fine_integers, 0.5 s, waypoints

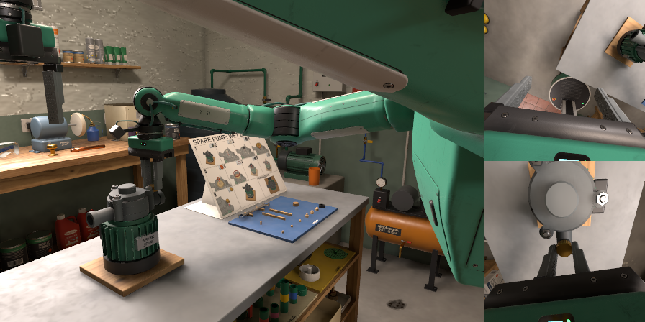R 731 -201 1022, 1 0 -100, 99 -16 1, 25. L 658 194 1224, 0 0 -100, 0 -100 0, 110. Base. Camera 228 518 1265, 33 -92 -21, -94 -34 -1
73050,-20071,102232,23881,20359,125,2515,65754,19357,122445,-31415,-11,37,11000,0,0,0

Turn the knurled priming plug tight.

73048,-20093,102263,24050,20164,112,4015,65758,19357,122444,-31344,-5,-6,11000,-15,-9,5
